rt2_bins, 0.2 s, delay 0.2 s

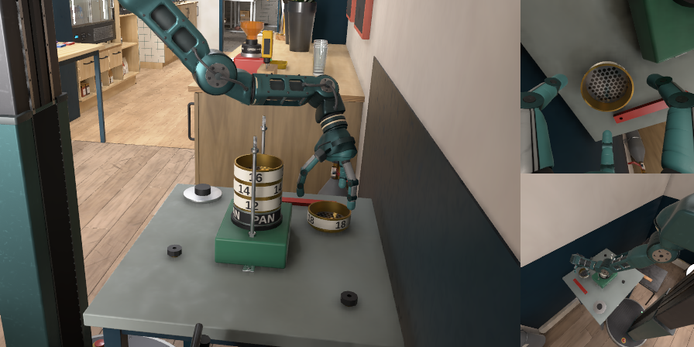R 575 102 86, -1 0 -100, -56 83 0, 131, tips 0 -74 153, 64 37 153, -64 37 153. Base. Camera 471 -1029 561, -6 93 -36, 100 8 4

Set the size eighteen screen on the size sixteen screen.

0 128 128 127 128 128 128 29 128 128 128 128 128 128 128 128 128 128 128 128
